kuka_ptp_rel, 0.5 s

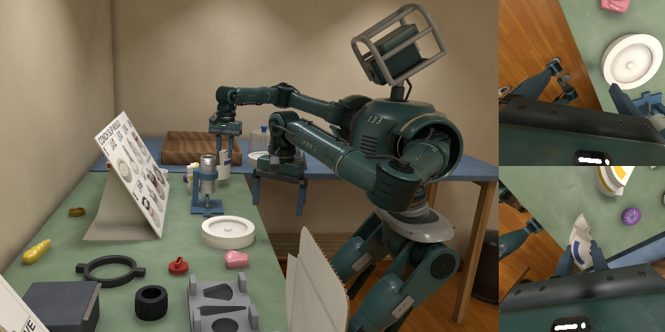R joints 104 49 -99 89 -80 92 -28, 507 -278 118, 0 1 -100, 92 -39 0, 30. L joints 84 49 -72 110 91 -103 -67, 429 202 108, 1 -1 -100, 79 -61 1, 110. Torso joints 336. Base. Camera 686 1135 482, -18 -94 -27, -98 17 5

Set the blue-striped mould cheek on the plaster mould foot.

R: PTP_REL {A1 4.19, A2 -1.03, A3 0.44, A4 -1.96, A5 2.69, A6 3.87, A7 -1.07}
R: GRIP(0.0)
L: PTP_REL {A1 -0.06, A2 0.01, A3 -0.03, A4 0.03, A5 -0.06, A6 0.06, A7 0.01}
